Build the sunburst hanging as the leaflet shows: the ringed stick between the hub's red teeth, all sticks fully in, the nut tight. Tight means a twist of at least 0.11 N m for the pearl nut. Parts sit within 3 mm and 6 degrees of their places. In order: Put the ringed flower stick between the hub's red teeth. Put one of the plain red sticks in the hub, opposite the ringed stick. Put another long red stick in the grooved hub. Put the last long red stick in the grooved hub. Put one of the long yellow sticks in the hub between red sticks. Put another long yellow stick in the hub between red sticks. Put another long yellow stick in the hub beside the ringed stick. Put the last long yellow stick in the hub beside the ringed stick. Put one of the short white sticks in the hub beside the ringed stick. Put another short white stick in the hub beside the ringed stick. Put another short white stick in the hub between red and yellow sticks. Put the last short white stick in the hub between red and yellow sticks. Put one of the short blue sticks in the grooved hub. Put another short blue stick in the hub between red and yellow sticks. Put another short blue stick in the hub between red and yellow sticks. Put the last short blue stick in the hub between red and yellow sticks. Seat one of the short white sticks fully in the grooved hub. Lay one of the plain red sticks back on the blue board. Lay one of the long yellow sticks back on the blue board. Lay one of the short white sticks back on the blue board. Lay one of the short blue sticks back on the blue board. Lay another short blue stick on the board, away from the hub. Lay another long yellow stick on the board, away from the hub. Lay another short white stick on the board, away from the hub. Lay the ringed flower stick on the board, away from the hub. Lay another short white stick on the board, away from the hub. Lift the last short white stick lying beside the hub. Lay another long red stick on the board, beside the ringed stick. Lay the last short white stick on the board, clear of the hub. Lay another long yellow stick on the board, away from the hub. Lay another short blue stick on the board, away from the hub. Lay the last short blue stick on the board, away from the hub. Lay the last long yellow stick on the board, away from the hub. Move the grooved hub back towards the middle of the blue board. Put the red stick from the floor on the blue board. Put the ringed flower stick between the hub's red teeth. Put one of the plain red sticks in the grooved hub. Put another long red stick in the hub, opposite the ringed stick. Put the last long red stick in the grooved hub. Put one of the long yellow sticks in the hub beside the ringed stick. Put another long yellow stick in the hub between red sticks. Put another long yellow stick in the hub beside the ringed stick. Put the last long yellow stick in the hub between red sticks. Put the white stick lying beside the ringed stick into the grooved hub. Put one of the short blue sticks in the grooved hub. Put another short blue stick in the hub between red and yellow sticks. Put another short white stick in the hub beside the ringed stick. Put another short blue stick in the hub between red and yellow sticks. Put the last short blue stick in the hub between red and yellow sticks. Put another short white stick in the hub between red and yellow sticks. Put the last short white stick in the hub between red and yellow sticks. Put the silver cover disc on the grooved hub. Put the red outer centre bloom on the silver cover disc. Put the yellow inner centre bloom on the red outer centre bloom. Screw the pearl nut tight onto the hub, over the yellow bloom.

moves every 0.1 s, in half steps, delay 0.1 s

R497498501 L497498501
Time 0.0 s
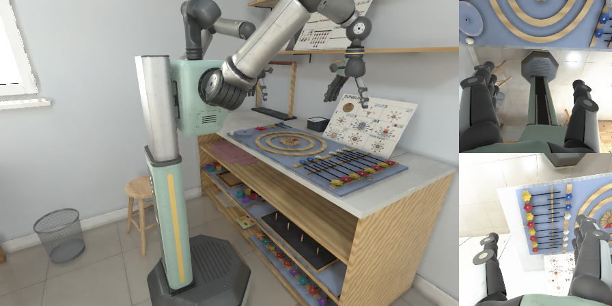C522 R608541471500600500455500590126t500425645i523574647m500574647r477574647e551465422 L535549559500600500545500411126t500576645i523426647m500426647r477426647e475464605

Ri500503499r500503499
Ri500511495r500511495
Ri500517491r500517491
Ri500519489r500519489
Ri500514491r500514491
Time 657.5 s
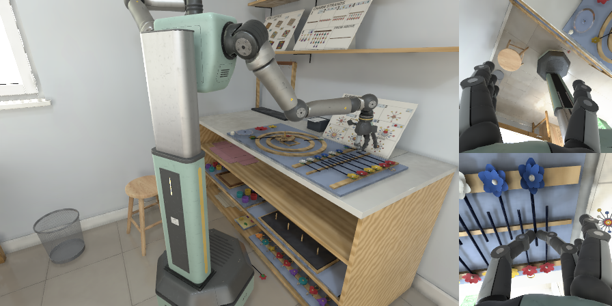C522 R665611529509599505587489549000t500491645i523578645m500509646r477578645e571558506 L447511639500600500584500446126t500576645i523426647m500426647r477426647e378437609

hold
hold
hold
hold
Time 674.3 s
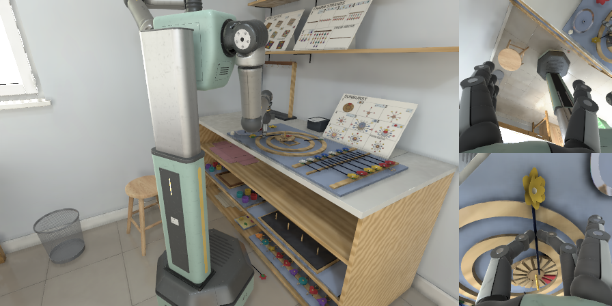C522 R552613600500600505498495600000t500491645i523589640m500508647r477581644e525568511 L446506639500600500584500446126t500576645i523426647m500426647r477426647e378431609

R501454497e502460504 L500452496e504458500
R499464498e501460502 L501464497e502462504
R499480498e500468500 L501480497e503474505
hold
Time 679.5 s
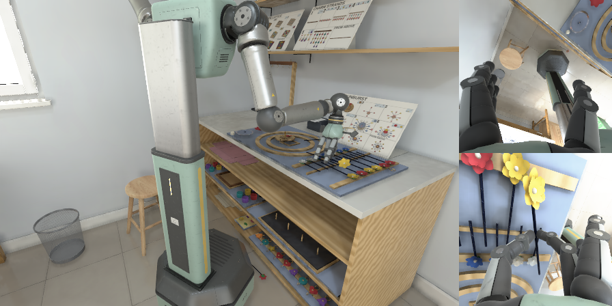C522 R609607485488598483426480436000t500491645i523589640m500508647r477581644e537556462 L447497639500600500584500446126t500576645i523426647m500426647r477426647e379423610

R514508470497528499500
R508528480497518499500
R502550490500508500500
R499538498
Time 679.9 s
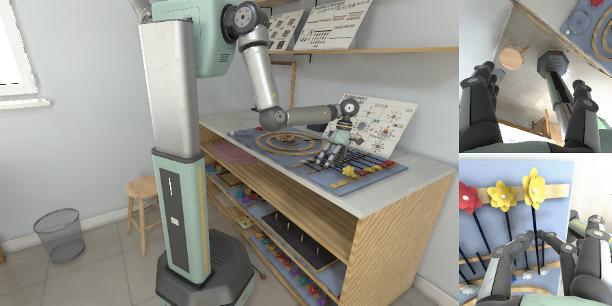C522 R611612480484598485415479451000t500491645i523589640m500508647r477581644e538557466 L447497639500600501584500446126t500576645i523426647m500426647r477426647e378423610

R499512498499500498500
hold
hold
hold
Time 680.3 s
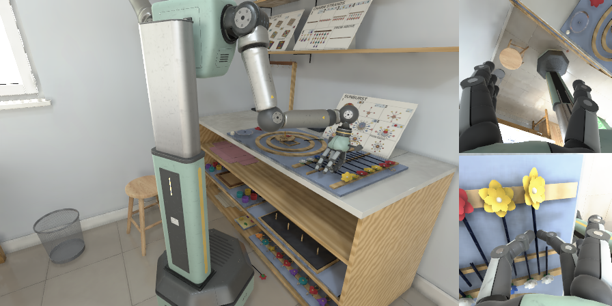C522 R611616480485598485415479452000t500491645i523589640m500508647r477581644e538557467 L447497639500600500584500446126t500576645i523426647m500426647r477426647e378423610

hold
hold
hold
hold
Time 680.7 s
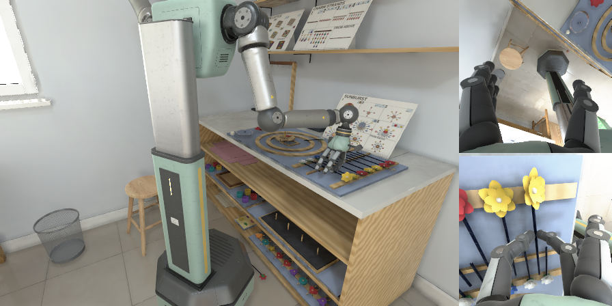C522 R611616480485598485415479452000t500491645i523589640m500508647r477581644e538557467 L447497639500600500584500446126t500576645i523426647m500426647r477426647e378423610

hold
hold
hold
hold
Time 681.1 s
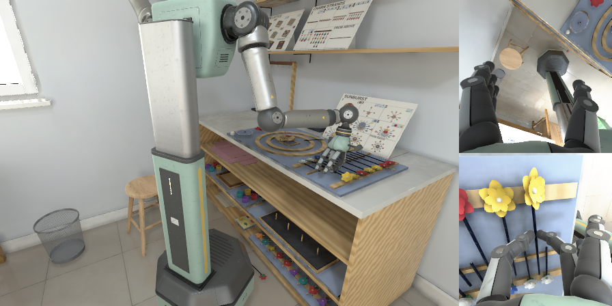C522 R611616480485598485415479452000t500491645i523589640m500508647r477581644e538557467 L447497639500600500584500446126t500576645i523426647m500426647r477426647e378423610

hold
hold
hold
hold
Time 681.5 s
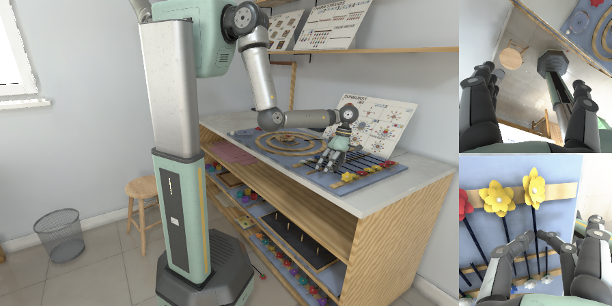C522 R611616480485598485415479452000t500491645i523589640m500508647r477581644e538557467 L447497639500600500584500446126t500576645i523426647m500426647r477426647e378423610

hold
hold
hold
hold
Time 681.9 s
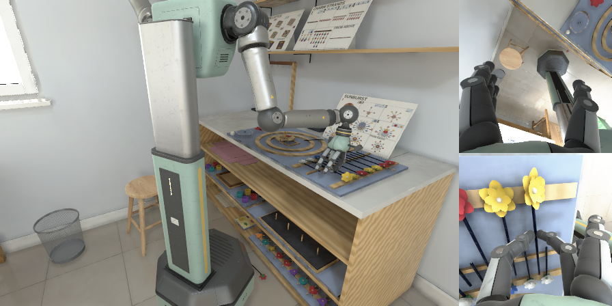C522 R611616480485598485415479452000t500491645i523589640m500508647r477581644e538557467 L447497639500600500584500446126t500576645i523426647m500426647r477426647e378423610

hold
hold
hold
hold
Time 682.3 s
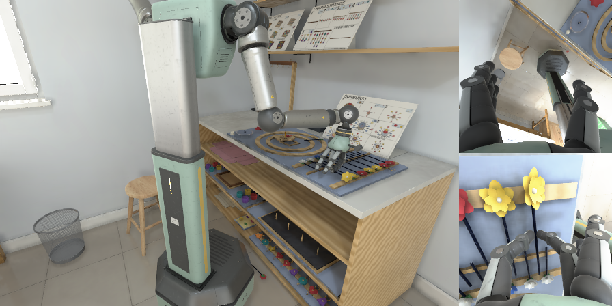C522 R611616480485598485415479452000t500491645i523589640m500508647r477581644e538557467 L447497639500600500584500446126t500576645i523426647m500426647r477426647e378423610

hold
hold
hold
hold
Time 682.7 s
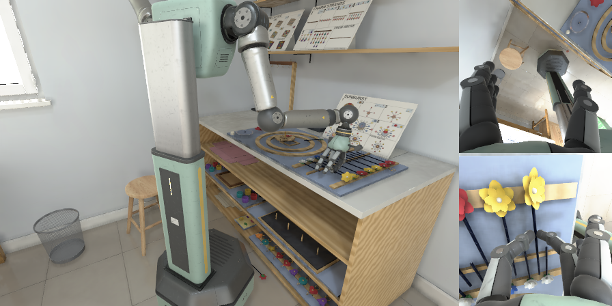C522 R611616480485598485415479452000t500491645i523589640m500508647r477581644e538557467 L447497639500600500584500446126t500576645i523426647m500426647r477426647e378423610

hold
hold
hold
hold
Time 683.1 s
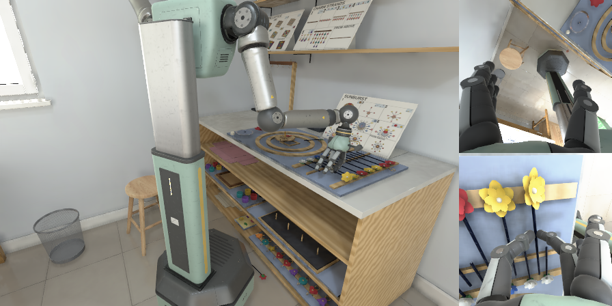C522 R611616480485598485415479452000t500491645i523589640m500508647r477581644e538557467 L447497639500600500584500446126t500576645i523426647m500426647r477426647e378423610

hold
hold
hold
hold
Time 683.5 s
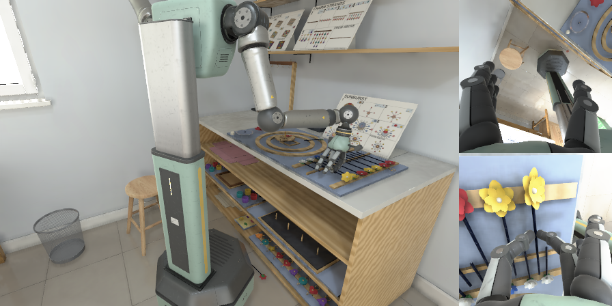C522 R611616480485598485415479452000t500491645i523589640m500508647r477581644e538557467 L447497639500600500584500446126t500576645i523426647m500426647r477426647e378423610

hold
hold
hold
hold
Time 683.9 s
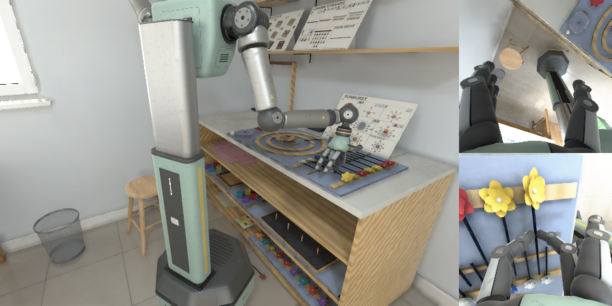C522 R611616480485598485415479452000t500491645i523589640m500508647r477581644e538557467 L447497639500600500584500446126t500576645i523426647m500426647r477426647e378423610

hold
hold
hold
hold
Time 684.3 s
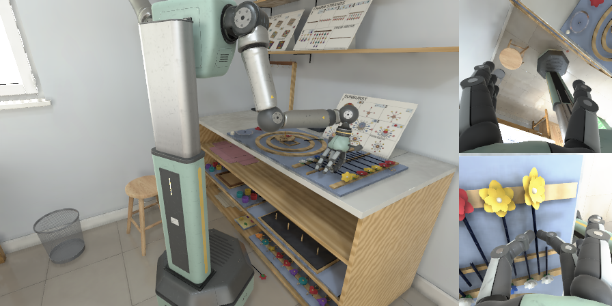C522 R611616480485598485415479452000t500491645i523589640m500508647r477581644e538557467 L447497639500600500584500446126t500576645i523426647m500426647r477426647e378423610

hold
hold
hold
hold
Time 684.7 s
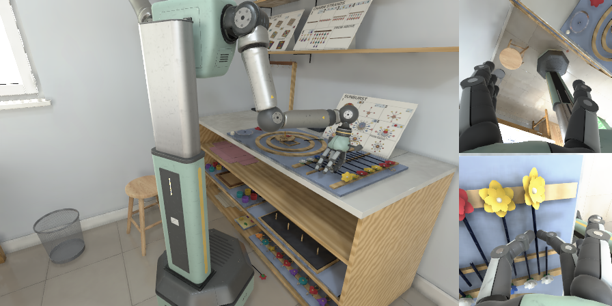C522 R611616480485598485415479452000t500491645i523589640m500508647r477581644e538557467 L447497639500600500584500446126t500576645i523426647m500426647r477426647e378423610

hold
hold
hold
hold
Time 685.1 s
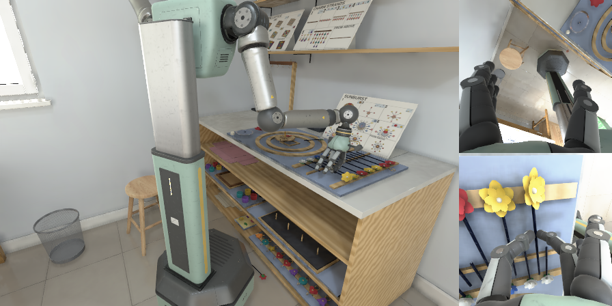C522 R611616480485598485415479452000t500491645i523589640m500508647r477581644e538557467 L447497639500600500584500446126t500576645i523426647m500426647r477426647e378423610

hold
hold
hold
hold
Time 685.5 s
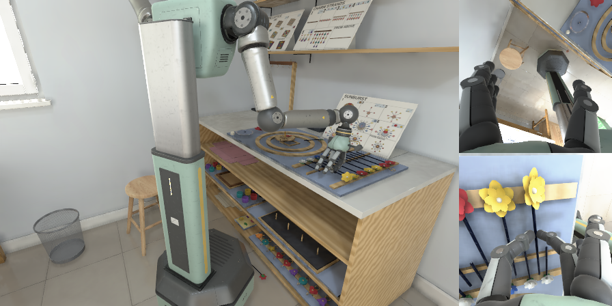C522 R611616480485598485415479452000t500491645i523589640m500508647r477581644e538557467 L447497639500600500584500446126t500576645i523426647m500426647r477426647e378423610

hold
Rt500506498m500487494r500499500
hold
hold
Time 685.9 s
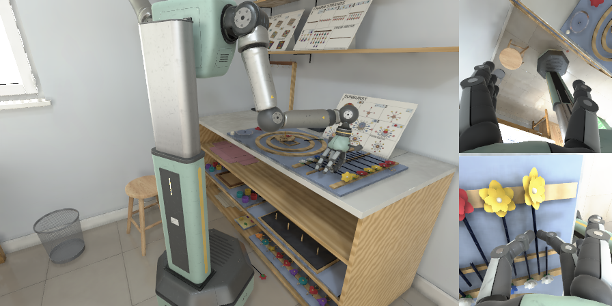C522 R611616480485598485415479452000t500490645i523589640m500508647r477580644e538557467 L447497639500600500584500446126t500576645i523426647m500426647r477426647e378423610

Rr500498501
hold
hold
hold
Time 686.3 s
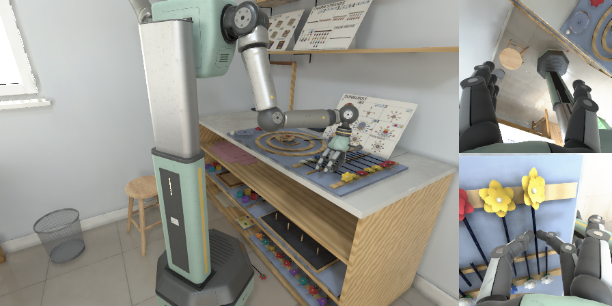C522 R611616480485598485415479452000t500490645i523589640m500508647r477578645e538557467 L447497639500600500584500446126t500576645i523426647m500426647r477426647e378423610

hold
hold
hold
hold
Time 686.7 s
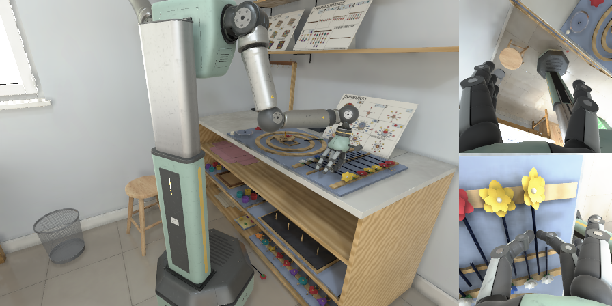C522 R611616480485598485415479452000t500490645i523589640m500508647r477578645e538557467 L447497639500600500584500446126t500576645i523426647m500426647r477426647e378423610

hold
hold
hold
hold
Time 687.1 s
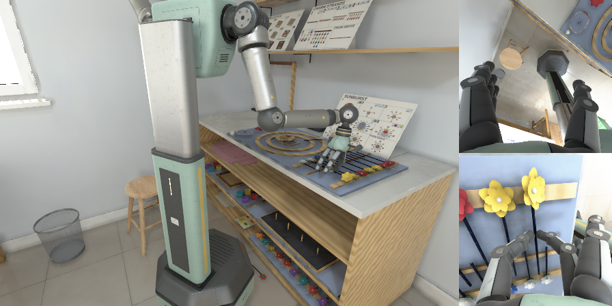C522 R611616480485598485415479452000t500490645i523589640m500508647r477578645e538557467 L447497639500600500584500446126t500576645i523426647m500426647r477426647e378423610

hold
hold
hold
hold
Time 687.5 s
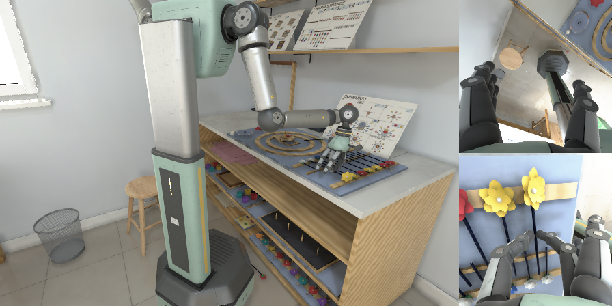C522 R611616480485598485415479452000t500490645i523589640m500508647r477578645e538557467 L447497639500600500584500446126t500576645i523426647m500426647r477426647e378423610

hold
hold
hold
hold
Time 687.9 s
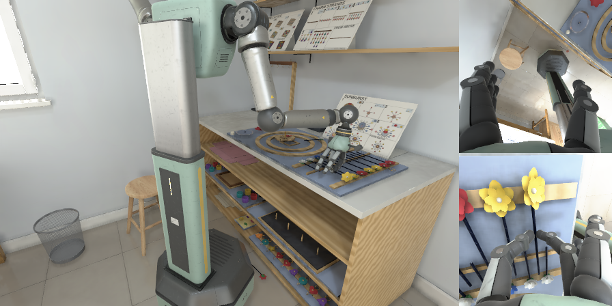C522 R611616480485598485415479452000t500490645i523589640m500508647r477578645e538557467 L447497639500600500584500446126t500576645i523426647m500426647r477426647e378423610

Rt500507497m500489495
hold
hold
hold
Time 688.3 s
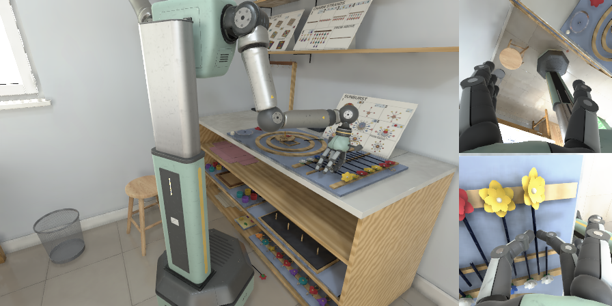C522 R611616480485598485415479452000t500490645i523589640m500508647r477578645e538557467 L447497639500600500584500446126t500576645i523426647m500426647r477426647e378423610

hold
hold
hold
hold
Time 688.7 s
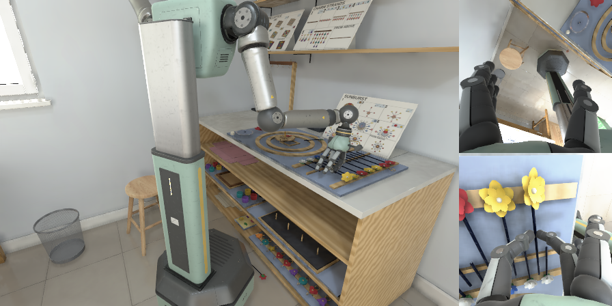C522 R611616480485598485415479452000t500490645i523589640m500508647r477578645e538557467 L447497639500600500584500446126t500576645i523426647m500426647r477426647e378423610

hold
hold
hold
hold
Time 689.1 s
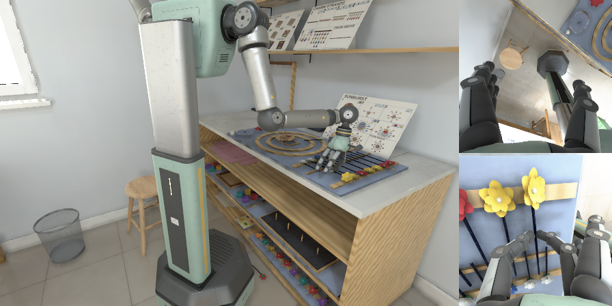C522 R611616480485598485415479452000t500490645i523589640m500508647r477578645e538557467 L447497639500600500584500446126t500576645i523426647m500426647r477426647e378423610

R495506503494502505500
R491512505487502509500
R494512501488500506500
R497510499
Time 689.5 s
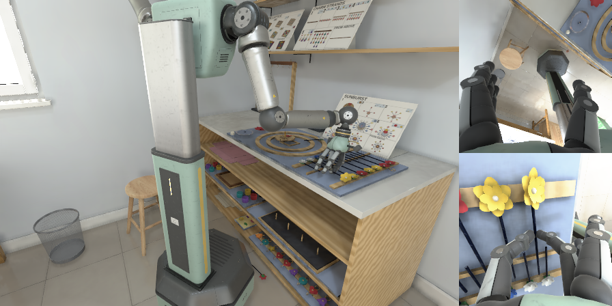C522 R610617481481596479416473454000t500490645i523589640m500508647r477578645e541556466 L447497639500600500584500446126t500576645i523426647m500426647r477426647e378423610

R497506499498500501500
R497504499
hold
hold
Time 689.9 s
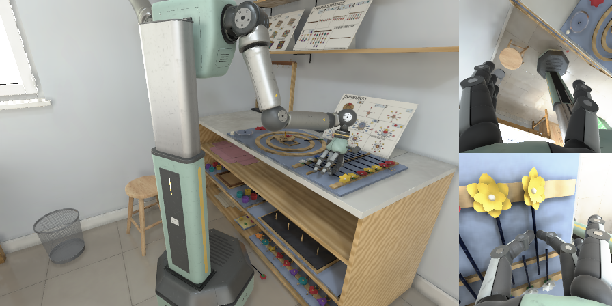C522 R610619480480595477416471454000t500490645i523589640m500508647r477578645e541556466 L447497639500600500584500446126t500576645i523426647m500426647r477426647e378423610

hold
hold
hold
R497500499
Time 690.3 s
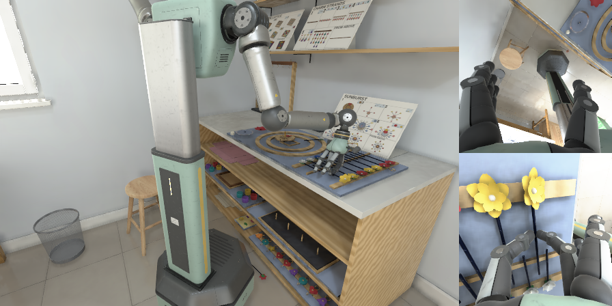C522 R610619481480595477416471454000t500490645i523589640m500508647r477578645e541556466 L447497639500600500584500446126t500576645i523426647m500426647r477426647e378423610

hold
hold
hold
hold
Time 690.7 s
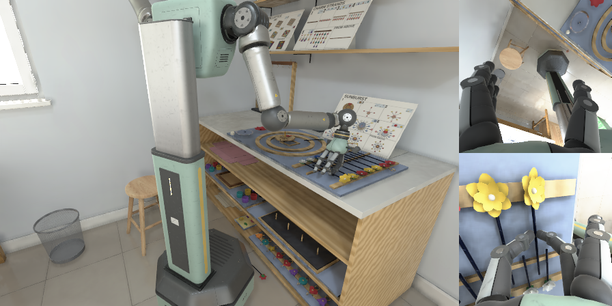C522 R610619481480595477416471454000t500490645i523589640m500508647r477578645e541556466 L447497639500600500584500446126t500576645i523426647m500426647r477426647e378423610

hold
hold
hold
hold
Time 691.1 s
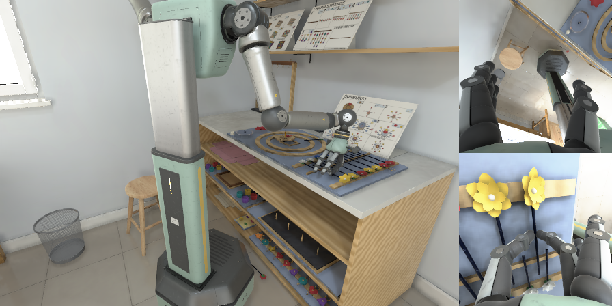C522 R610619481480595477416471454000t500490645i523589640m500508647r477578645e541556466 L447497639500600500584500446126t500576645i523426647m500426647r477426647e378423610

hold
hold
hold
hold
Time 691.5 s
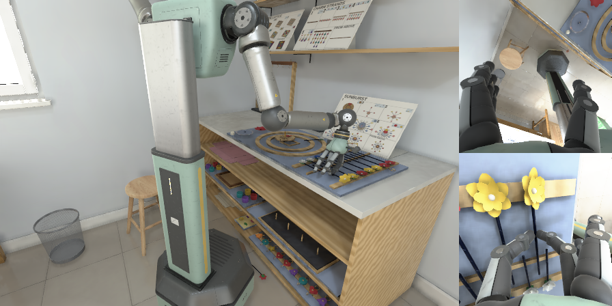C522 R610619481480595477416471454000t500490645i523589640m500508647r477578645e541556466 L447497639500600500584500446126t500576645i523426647m500426647r477426647e378423610

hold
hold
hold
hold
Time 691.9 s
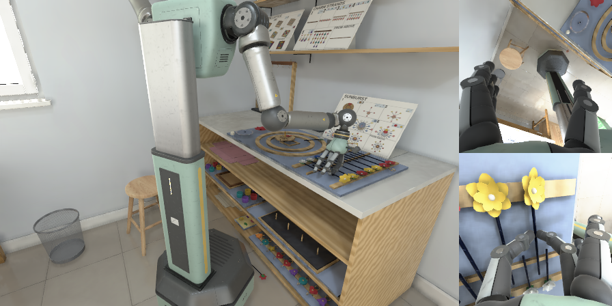C522 R610619481480595477416471454000t500490645i523589640m500508647r477578645e541556466 L447497639500600500584500446126t500576645i523426647m500426647r477426647e378423610

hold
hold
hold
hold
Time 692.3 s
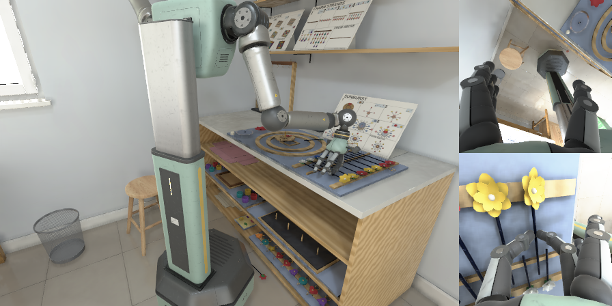C522 R610619481480595477416471454000t500490645i523589640m500508647r477578645e541556466 L447497639500600500584500446126t500576645i523426647m500426647r477426647e378423610

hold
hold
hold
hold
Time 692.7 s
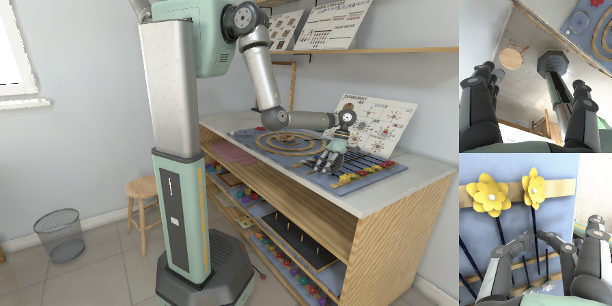C522 R610619481480595477416471454000t500490645i523589640m500508647r477578645e541556466 L447497639500600500584500446126t500576645i523426647m500426647r477426647e378423610

Rt500506498m500490496
Rt500502499m500496498
Rt500499500m500501500
hold
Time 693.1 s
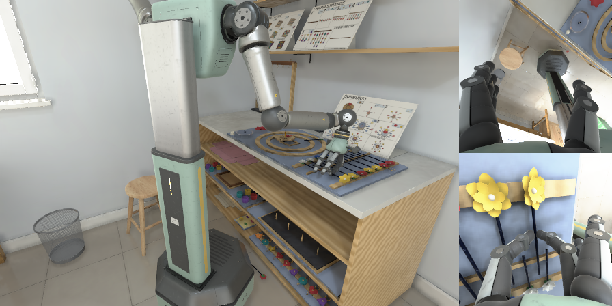C522 R610619481480595477416471454001t500490645i523589640m500509647r477578645e541556466 L447497639500600500584500446126t500576645i523426647m500426647r477426647e378423610

Rt500499500
Rt500498500m500500499
Rt500496500m500501499
Rt500492500i500503498m500505499r500506497
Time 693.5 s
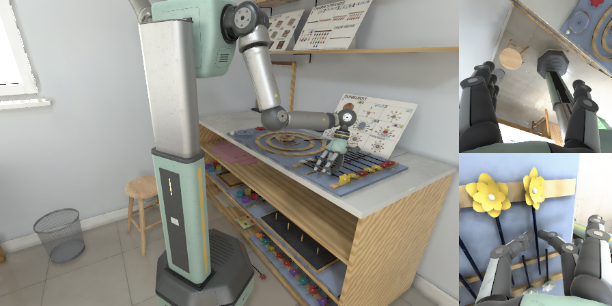C522 R610619481480595477416471454003t500490645i523589640m500511647r477578645e541556466 L447497639500600500584500446126t500576645i523426647m500426647r477426647e378423610

Rt500489500i500507495m500508499r500514492
Rt500489500m500505500r500519488
Rt500490501i500505496r500517488
Ri500505496r500512491
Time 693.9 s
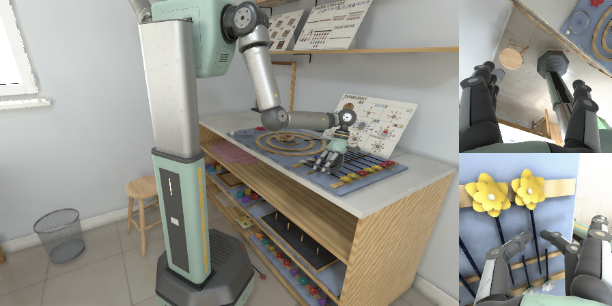C522 R610619481480595477416471454016t500483643i523595636m500517646r477594635e541556466 L447497639500600500584500446126t500576645i523426647m500426647r477426647e379423610

R499500498t500493502r500507494
R499490498i500505496r500504497
R500478500t500494502i500504496
R500462500t500500501i500504496r500502499
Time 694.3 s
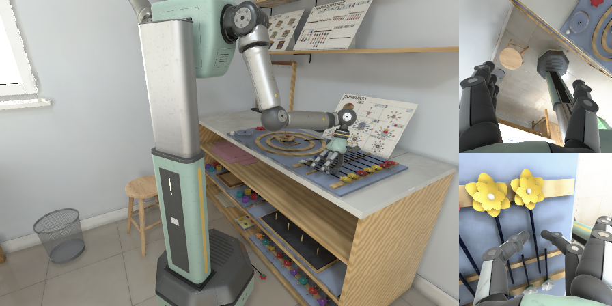C522 R610617481480595477416471454021t500478645i523598633m500517646r477602630e542556464 L447497639500600500584500446126t500576645i523426647m500426647r477426647e379423610

R499452503503498501500t500504500i500504496e485504497
R498458505503494501500i500504496e469514518
R496474509500492500500e473514523
R495482512500492500500t500502500e479512524
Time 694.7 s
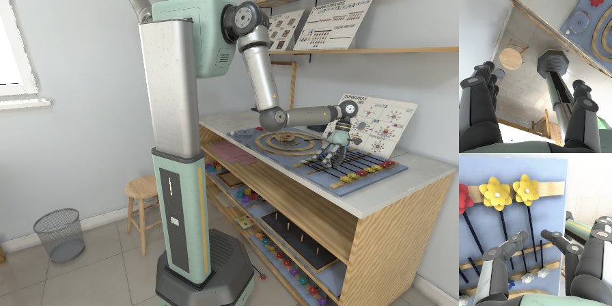C522 R610609482480595478417472452019t500480645i523598633m500517646r477603629e537557466 L447497639500600501584500446126t500576645i523426647m500426647r477426647e379423610

R496484513502490499500i500506494e476514532
R497482513502490499500t500501500e472518555
R493486522502482499500e472518564
R487488545504466500500i500504496
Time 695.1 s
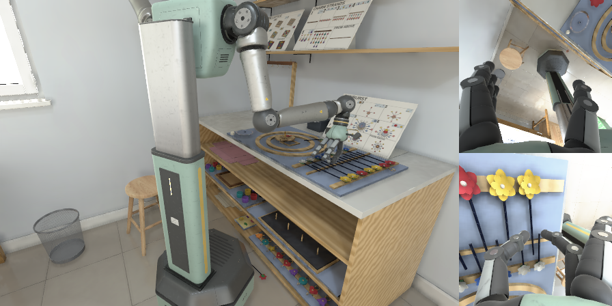C522 R609605485482596477421472445018t500481645i523599632m500517646r477603629e531561476 L447497639500600500584500446126t500576645i523426647m500426647r477426647e379423610

R482488570506448499500
R476492589509430500500
R474498603512420501500
R474500612513414503500
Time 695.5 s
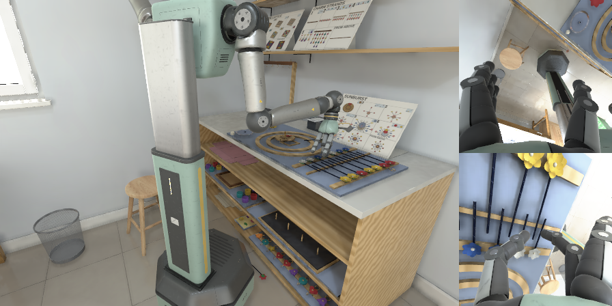C522 R605603502493597476452476415017t500481645i523598633m500517646r477603629e526562481 L447497639500600500584500446126t500576645i523426647m500426647r477426647e379423610

R472500617512410505500i500504496e484504540
R471500618510410506500e489502548
R472498617510410506500
R474498617509410509500
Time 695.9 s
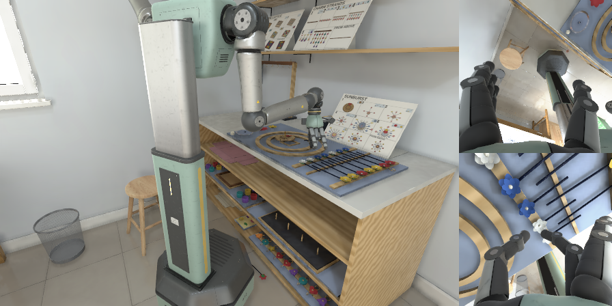C522 R599603528504598483518482403017t500481645i523598633m500517646r477603629e524563490 L447497639500600500584500446126t500576645i523426647m500426647r477426647e378423610

R474500617505410511500i500504496
R475500618504410512500
R475498618504410512500
R474498617502410513500
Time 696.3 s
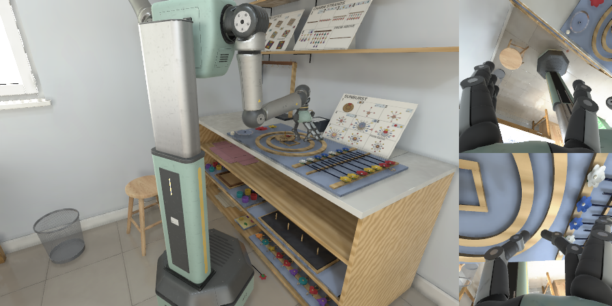C522 R593603558506599490582489444017t500481645i523598633m500517646r477603629e527561503 L447497639500600500584500446126t500576645i523426647m500426647r477426647e378423610

R472498617501410511500i500504496e524480582
R476498616498412510500e530476581
R475498609498416510500e536472574
R479498594497426508500e537470564
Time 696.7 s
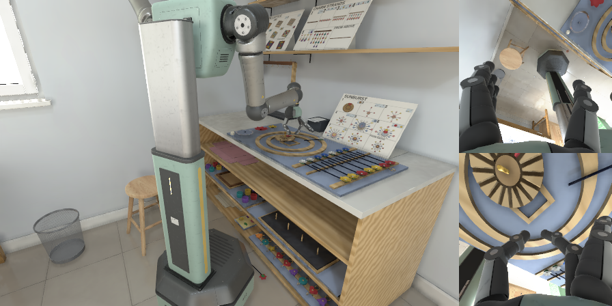C522 R588603581505599491600495501017t500481645i523598634m500517646r477603629e534557520 L446497639500600500584500446126t500576645i523426647m500426647r477426647e378423609

R482498579498440505500i500504496e534470552
R488500560500452504500
R491500540501466502500
R494498523501480502500
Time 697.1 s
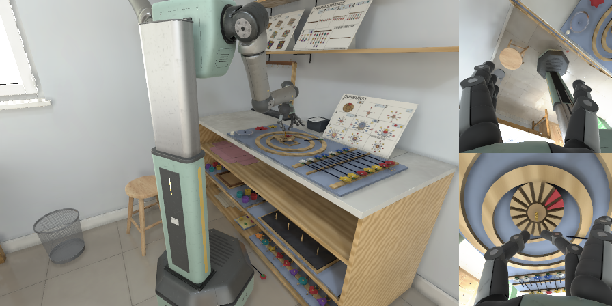C522 R585603597505599491590499543017t500481645i523597634m500517646r477603629e540551529 L446497639500600500584500446126t500576645i523426647m500426647r477426647e378423609

R497498511501490502500
Ri500504497
hold
R501498497
